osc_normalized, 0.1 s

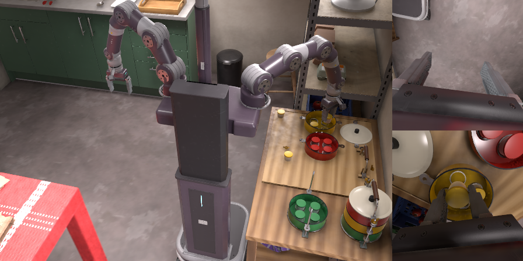R 373 -534 109, 1 -1 -100, -71 71 -1, 41. L 173 528 267, 0 0 -100, 0 100 0, 94. Base. Camera -1248 -347 1396, 71 24 -67, 27 -96 -5

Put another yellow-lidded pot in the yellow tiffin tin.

[0.003, -0.001, -0.040, 0.000, 0.000, 0.000, 0.21, 0.000, 0.000, 0.000, 0.000, 0.000, 0.000, -1.00, 0.000, 0.000, 0.000]
